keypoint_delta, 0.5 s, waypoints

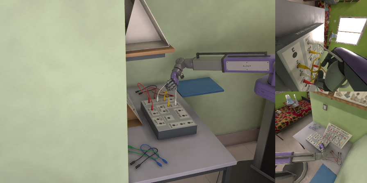R 190 978 1874, -76 60 -23, 28 -1 -96, 0, tips 18 34 103, 18 63 104, 6 35 84, -9 31 76, -18 31 67. Base. Camera 1928, 0 47 88, 100 0 0

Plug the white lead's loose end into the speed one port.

R502494501498500507502500492t500494502i499503502m500501503r500501501l500501503
